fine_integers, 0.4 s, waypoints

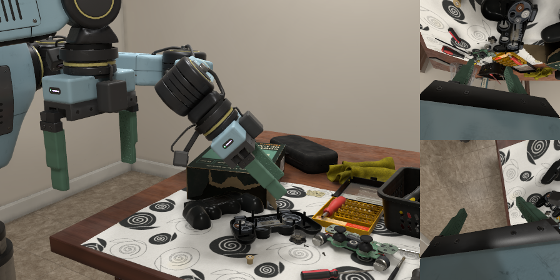R 480 -79 171, 0 0 -100, 0 100 0, 110. L 629 158 104, 62 31 -72, -44 90 0, 67. Camera 904 -483 364, -51 82 -27, 85 53 0
47968,-7889,17145,-29,-31415,-1,11000,62923,15776,10390,-5423,23208,2220,6721

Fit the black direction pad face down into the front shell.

47980,-7879,17145,-27,-31407,-3,11000,65705,17104,6381,-5430,23122,2218,1381
